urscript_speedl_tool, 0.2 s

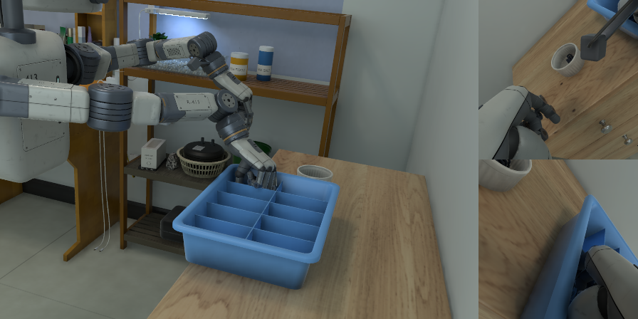R 72 439 934, -6 98 -21, 95 -1 -31, 28, tips 15 16 124, 15 75 126, 6 43 72, -10 40 64, -21 40 58. L 18 340 1187, 3 100 7, -96 1 30, 36, tips 15 -12 124, 15 -82 125, 7 -43 75, -9 -40 66, -22 -39 60. Camera 460, 3 35 94, 100 -9 0

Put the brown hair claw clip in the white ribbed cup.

speedl(in_tool([0.000, 0.000, 0.000, 0.00, 0.00, 0.00]), a=5) # right
rq_move(222) # right
set_thumb([0.000, 0.000, 0.000]) # right
set_index([0.000, 0.000, 0.000]) # right
set_middle([0.000, 0.000, -0.009]) # right
set_ring([0.000, 0.002, -0.008]) # right
set_little([-0.001, 0.000, -0.005]) # right
speedl(in_tool([0.000, 0.000, 0.000, 0.00, 0.00, 0.00]), a=5) # left
rq_move(160) # left
set_thumb([0.000, 0.000, 0.000]) # left
set_index([0.000, 0.000, 0.000]) # left
set_middle([0.000, 0.000, 0.000]) # left
set_ring([0.000, 0.000, 0.000]) # left
set_little([0.000, 0.000, 0.000]) # left
